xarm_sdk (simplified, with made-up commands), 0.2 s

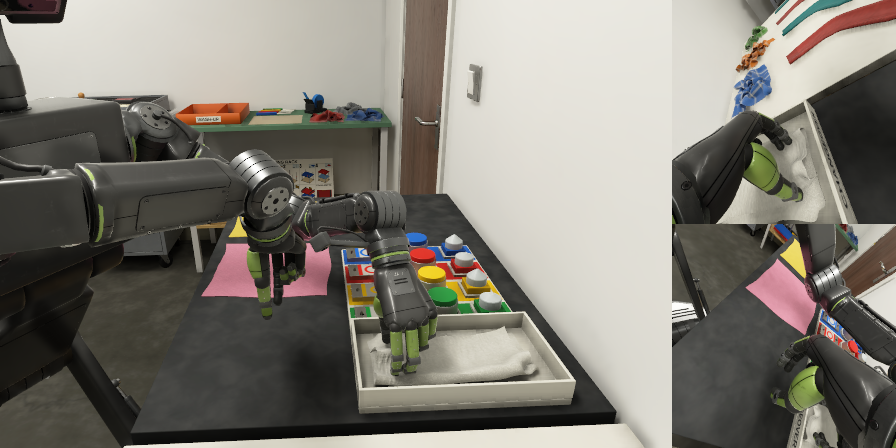R 402 111 114, 8 -13 -99, -48 86 -15, 32, tips 15 23 124, 24 70 125, 6 70 125, -10 41 66, -22 39 60. L 578 182 32, 3 1 -100, -70 71 -1, 59, tips 10 7 124, 24 -67 126, 6 -66 125, -10 -40 66, -22 -39 60. Base. Camera 804 -361 494, -47 79 -38, 86 51 -2
right.set_servo_cartesian([401.8, 111.2, 114.3, -171.2, 0.4, -150.5])
right.set_gripper_position(287)
right.move_thumb(14.9, 23.0, 124.3)
right.move_index(24.1, 70.3, 124.9)
right.move_middle(6.3, 70.5, 125.2)
right.move_ring(-9.6, 40.5, 66.1)
right.move_little(-21.7, 38.7, 60.0)
left.set_servo_cartesian([577.8, 181.9, 32.4, -179.3, 1.9, -135.2])
left.set_gripper_position(520)
left.move_thumb(9.7, 7.0, 123.5)
left.move_index(24.0, -67.1, 125.9)
left.move_middle(6.1, -66.4, 125.3)
left.move_ring(-9.7, -40.1, 66.4)
left.move_little(-21.5, -39.1, 60.0)
base.move(0.0, 0.0, 0.0)

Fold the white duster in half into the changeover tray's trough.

right.set_servo_cartesian([401.4, 111.1, 114.6, -171.2, 0.4, -150.6])
right.set_gripper_position(289)
right.move_thumb(15.0, 23.2, 124.3)
right.move_index(24.2, 70.3, 124.8)
right.move_middle(6.3, 70.6, 125.1)
right.move_ring(-9.6, 40.5, 66.2)
right.move_little(-21.6, 38.7, 60.1)
left.set_servo_cartesian([577.8, 181.9, 47.0, -179.2, 2.0, -135.2])
left.set_gripper_position(525)
left.move_thumb(9.9, 7.4, 123.4)
left.move_index(24.0, -67.4, 126.0)
left.move_middle(6.1, -66.6, 125.3)
left.move_ring(-9.8, -40.1, 66.4)
left.move_little(-21.2, -39.0, 60.0)
base.move(-0.2, -0.2, 0.0)
